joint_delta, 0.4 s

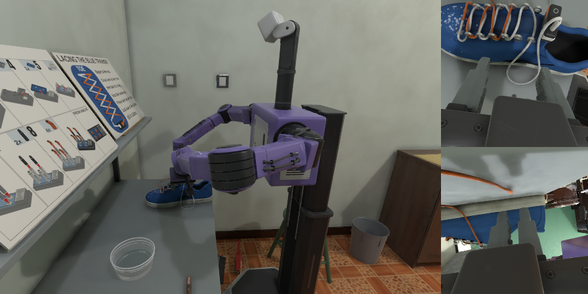R joints 81 70 69 93 -7 -82 91, 416 -243 48, -25 81 -52, -96 -30 0, 14. L joints 97 41 69 116 -75 -41 0, 438 -11 111, 9 -61 -79, -99 -15 0, 60. Torso joints 740. Base. Camera 379 862 567, -11 -94 -31, -99 10 2

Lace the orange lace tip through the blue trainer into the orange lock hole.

R439441514446548483443500 L500500500500501500500500 B500500500
